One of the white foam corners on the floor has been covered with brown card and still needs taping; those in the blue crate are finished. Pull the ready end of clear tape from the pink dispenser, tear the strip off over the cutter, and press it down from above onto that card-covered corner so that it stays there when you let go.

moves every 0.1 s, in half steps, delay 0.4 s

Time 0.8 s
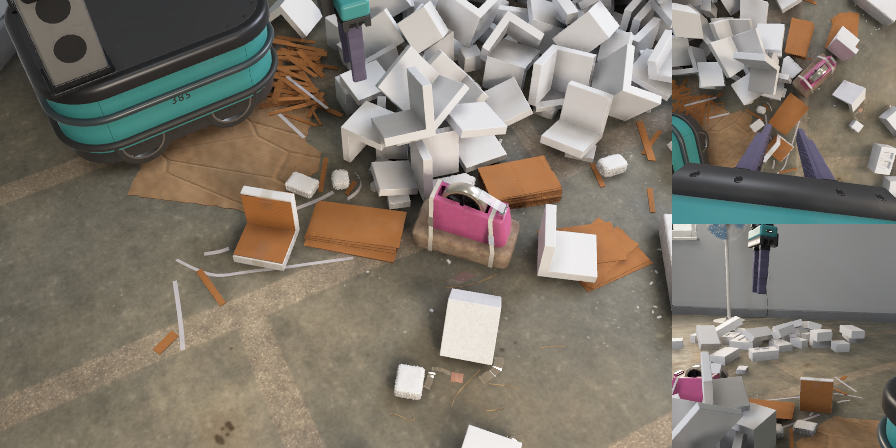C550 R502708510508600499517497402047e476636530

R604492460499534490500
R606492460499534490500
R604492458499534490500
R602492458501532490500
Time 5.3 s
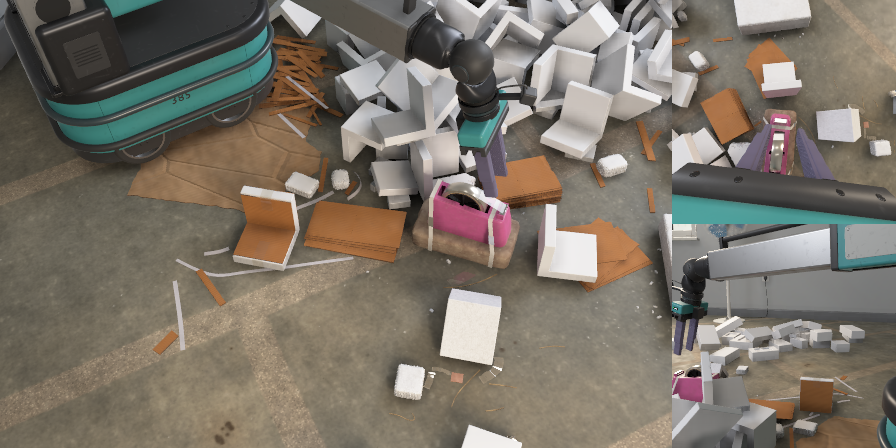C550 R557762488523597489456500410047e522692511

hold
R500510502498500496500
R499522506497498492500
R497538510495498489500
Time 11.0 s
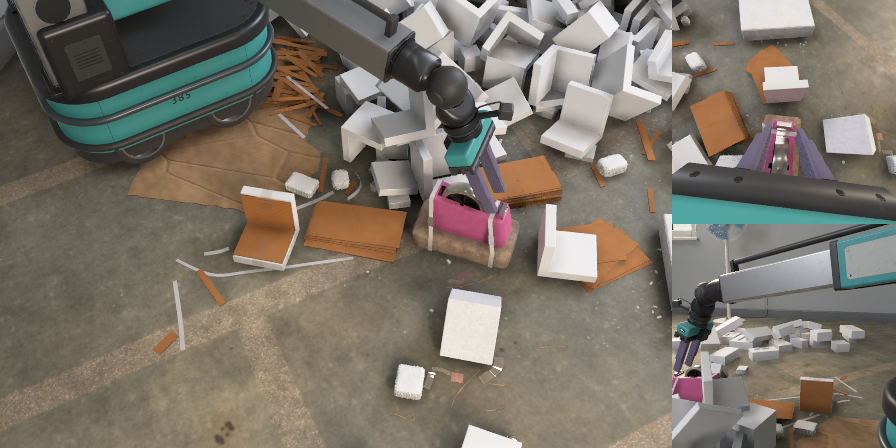C550 R558776489538591483459500409046e513709517

R500498500500500498460
R500500500500500498460
R500500500500500500460
hold
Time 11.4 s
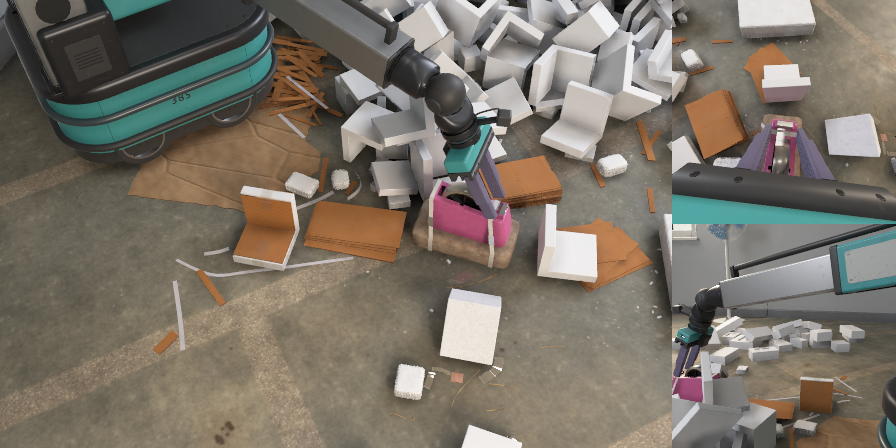C550 R559779489538591482459499409046e513710517

R500498500500500500465
R500500500
hold
hold
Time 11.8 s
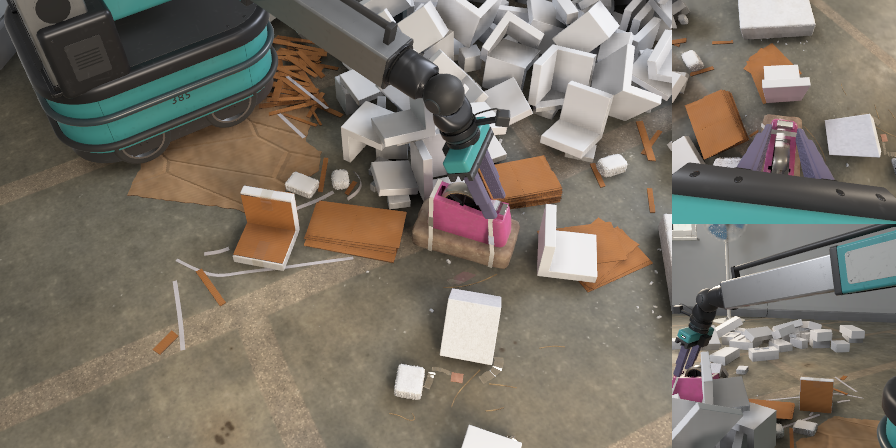C550 R559779489539590482459500409024e513710517

hold
hold
hold
R500498500505500509500
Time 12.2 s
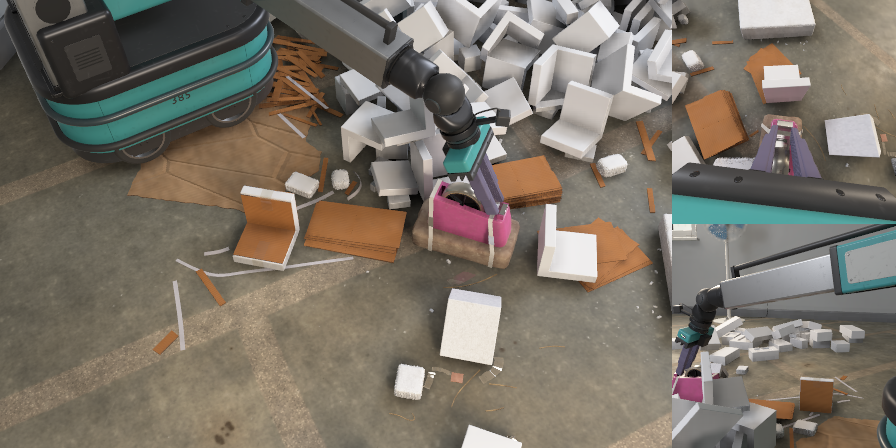C550 R559779489539590482459500409024e513710517

R498496500508500517500
R500494500508500519500
R500492500506500515500
R502488500
R504486498500500500500
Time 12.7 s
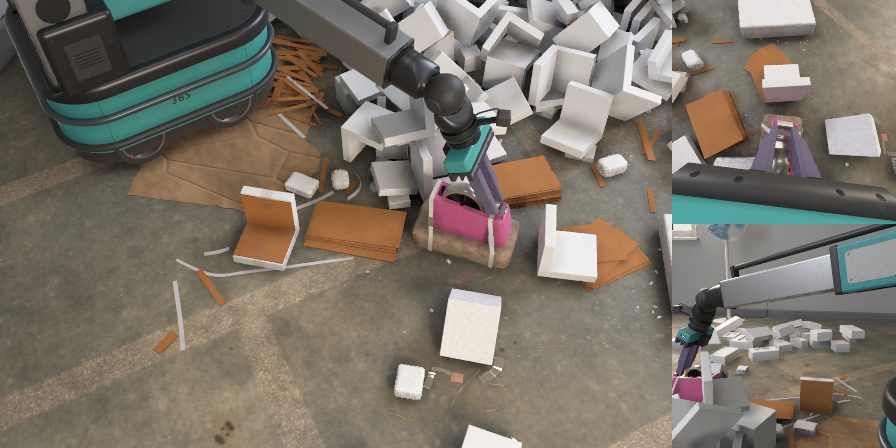C550 R559778489535592484459500409024e516709515

R509490495500500496500
R513492494497500494500
R517494494497500494500
R517496494
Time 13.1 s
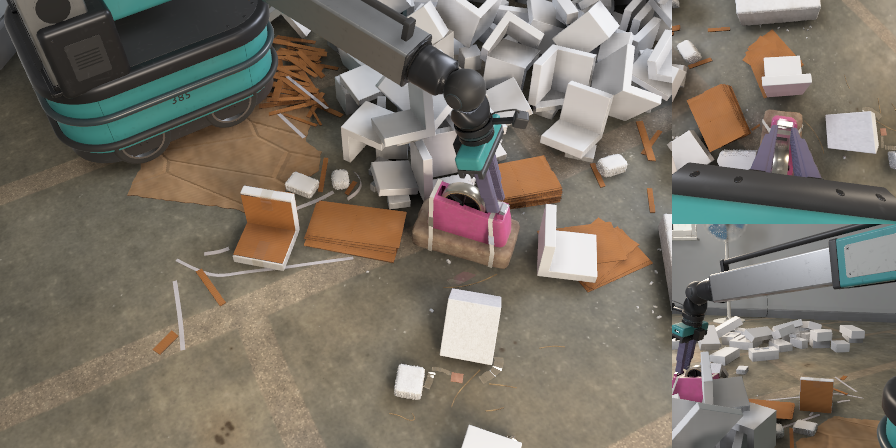C550 R559776489527595487459500409024e521705514

R511500495500500498500
hold
hold
hold
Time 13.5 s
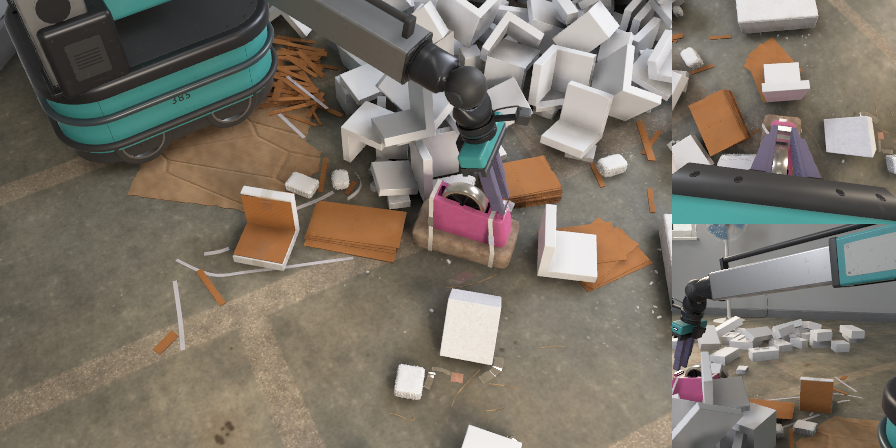C550 R562775488530594486459500409024e522705513

R511500495498500496500
R525500489497500492500
R535502486497500492500
R536504484495500491500
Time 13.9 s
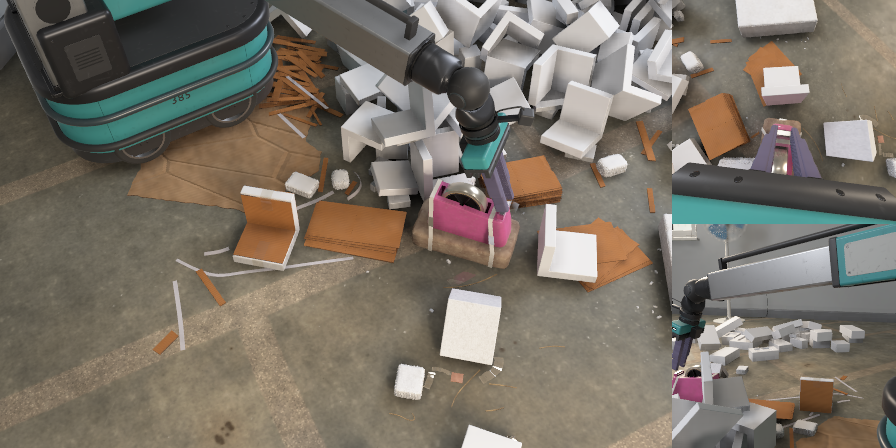C550 R563775487531594486459500409024e522705513

R536508484495500491500
R532514484495500491500
R523522489
R511530495500500496500
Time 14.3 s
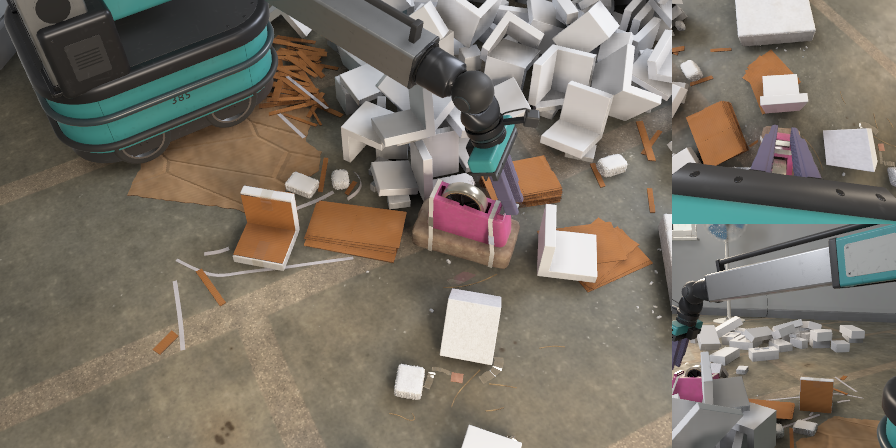C550 R569775485536592483459500409024e525707512

R506532497
R500528500
R500516500
hold
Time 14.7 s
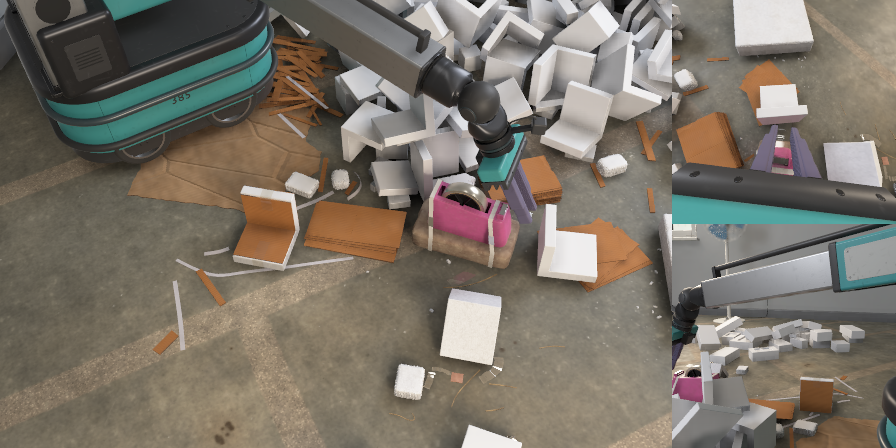C550 R574781482541590482459500409024e527712510

hold
R500500500
hold
R500502500
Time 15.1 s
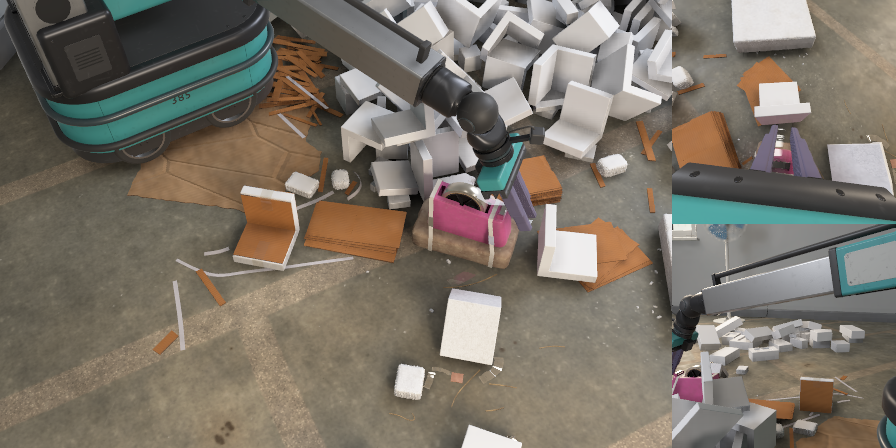C550 R574784482541589482459500409024e527716510

R500506500
R500506500
R500504500
R500504500
hold
R502504500
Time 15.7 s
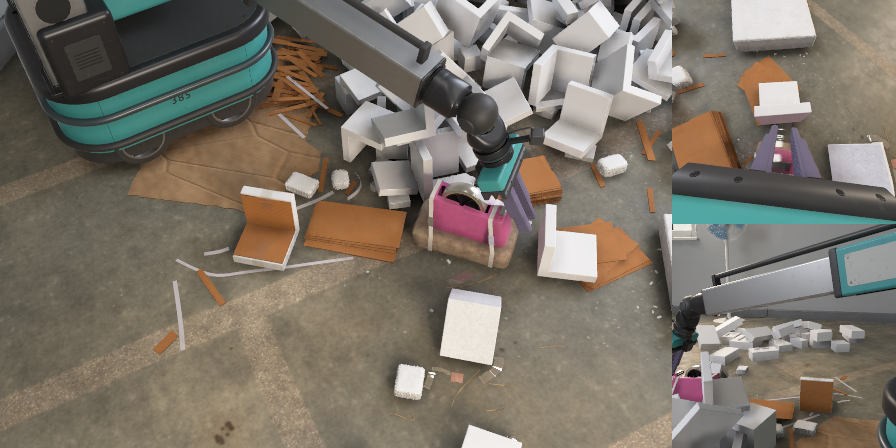C550 R574785482541590482459500409024e527717510

hold
R500504500
hold
R500504498
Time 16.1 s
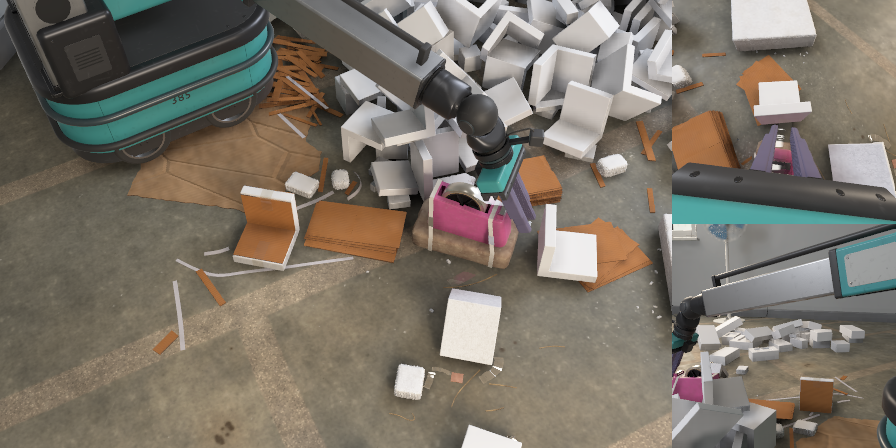C550 R574785482541589482459500409024e527717510

hold
R500504500
hold
R500502500
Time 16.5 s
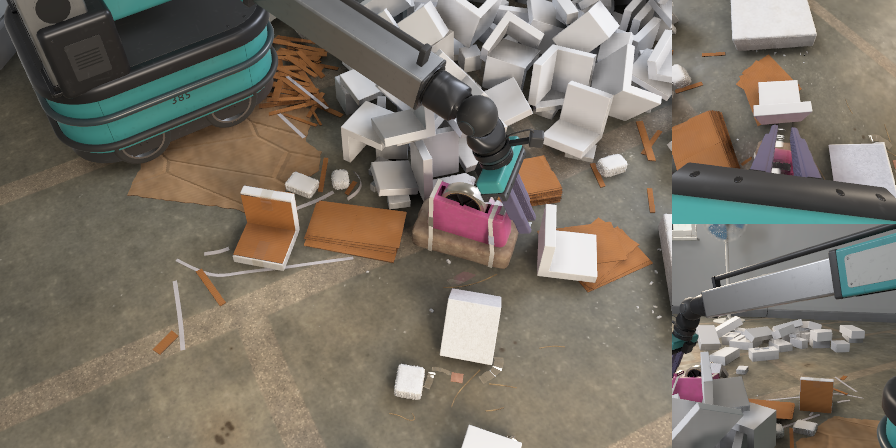C550 R574786482541589482459500409024e527718510

R500502500
R500504500
R500504500
hold
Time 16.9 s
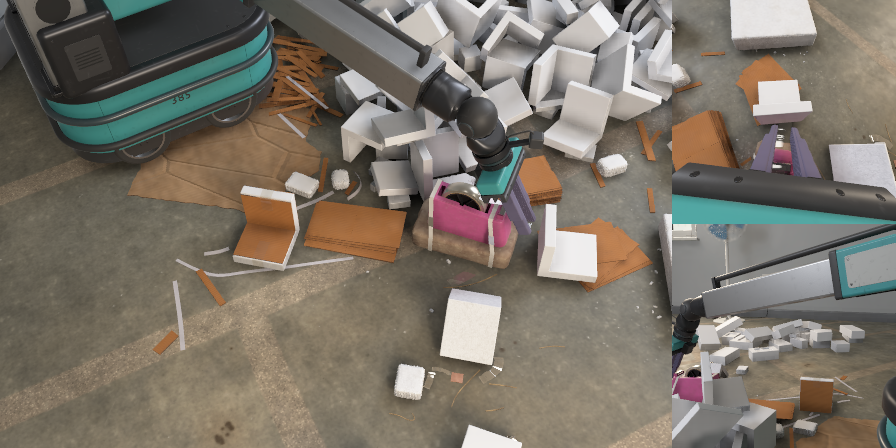C550 R574786482541589482459500409024e527718510

R500502500
hold
hold
hold
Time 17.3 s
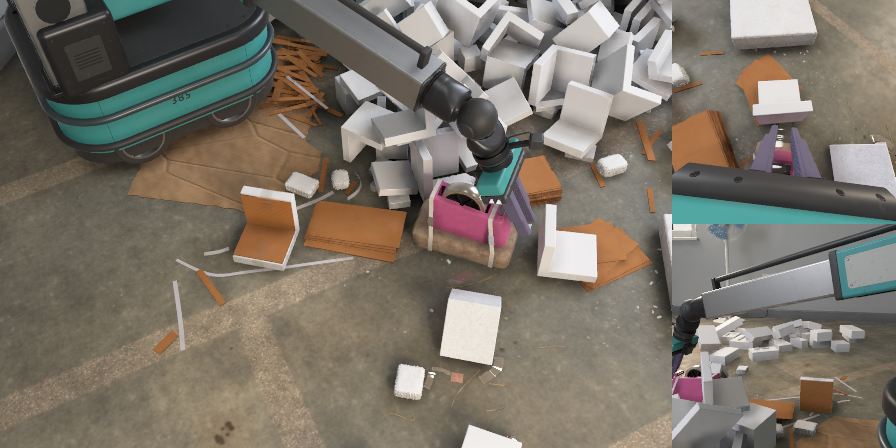C550 R574787482541589482459500409024e527719510

R500484500
R500464500
R500438500
R496418502500500502500
R479410510503500506500
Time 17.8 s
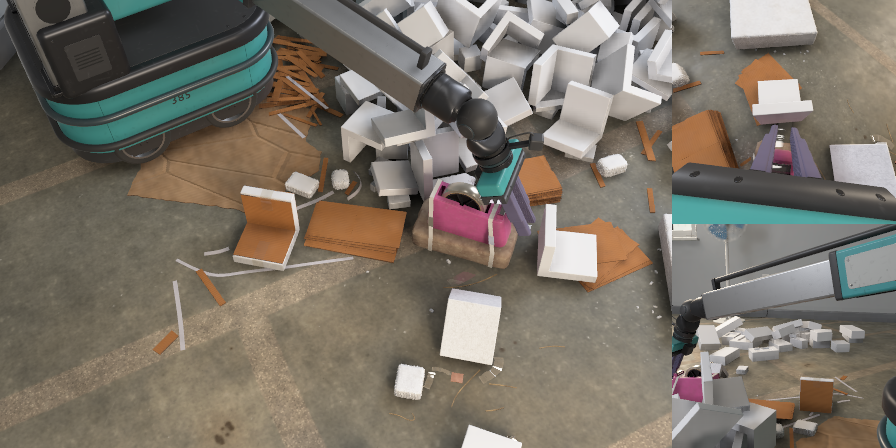C550 R574786482541589482459500409024e527718510

R456416517503500510500
R430436520505500511500
R409458518506500513500
R399480513505500511500
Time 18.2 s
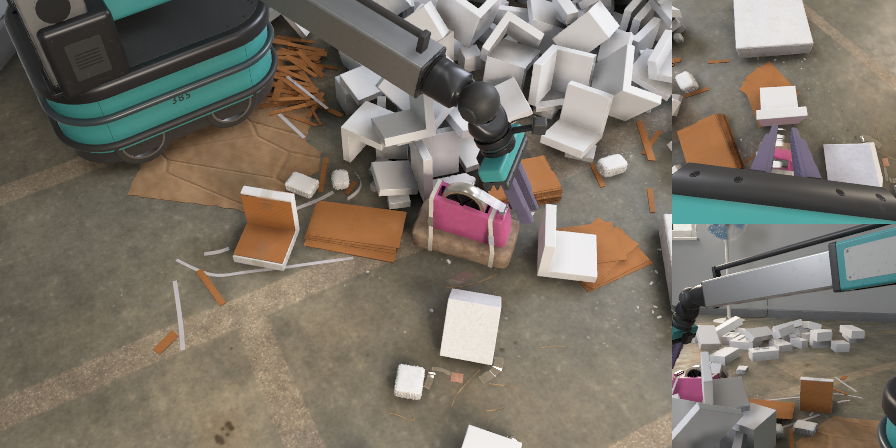C550 R574773483540590482459500409024e526703511

R394492508505500509500
R392502504505500509500
R392502504505500509500
R392502504503500512500
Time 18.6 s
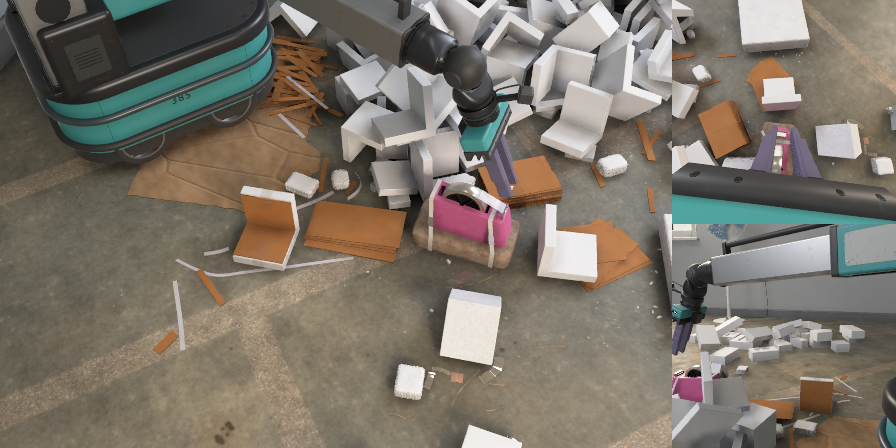C550 R557760487532593485459500409024e514692513

R392504506503500512500
R394506504505500509500
R394508504505500509500
R392510504505500509500
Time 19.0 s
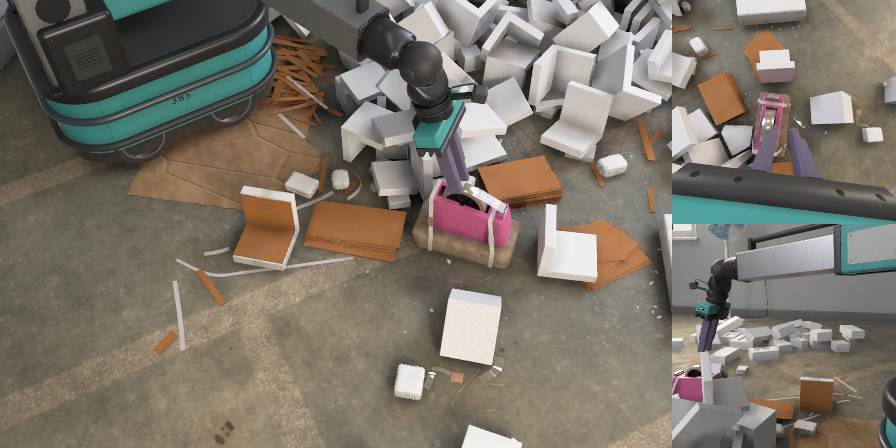C550 R531760488526596488459500409024e496691514

R394512504503500510500
R394514504503500510500
R394516504503500510500
R394518504505500509500
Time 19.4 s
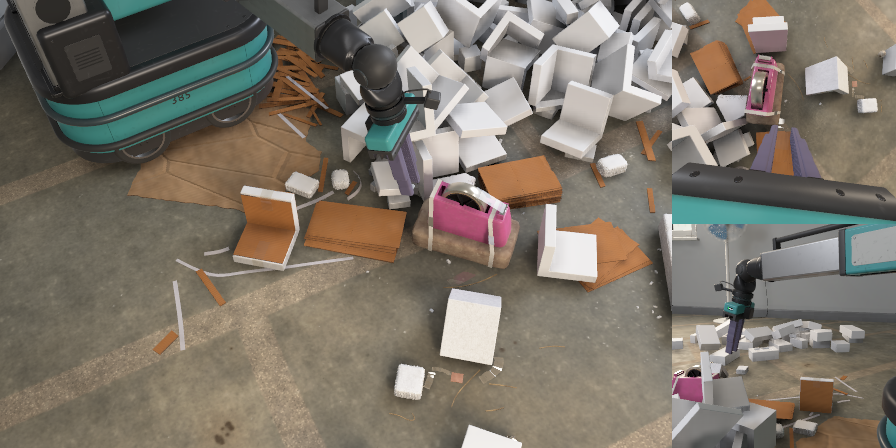C550 R508762489519598491459500409024e478691514

R394520504505500509500
R394522504503500512500
R394522504503500512500
R396522506503500510500
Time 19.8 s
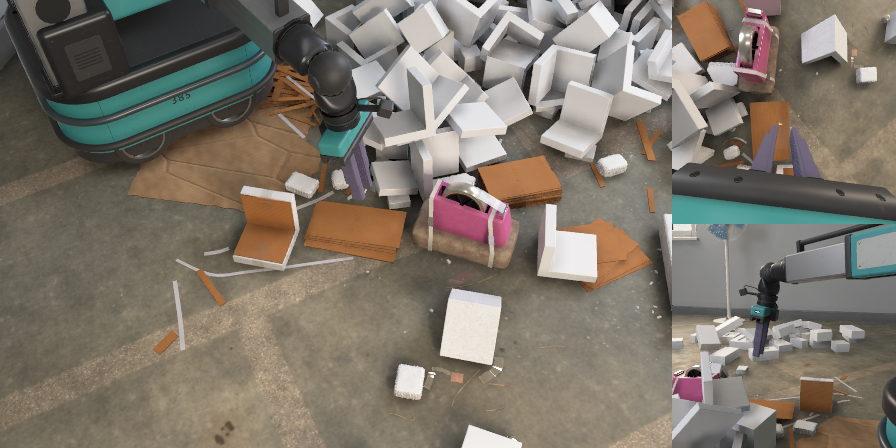C550 R488765490514599494459500409024e461693515

R396522504503500510500
R396522504503500510500
R404518505505500509500
R430514504
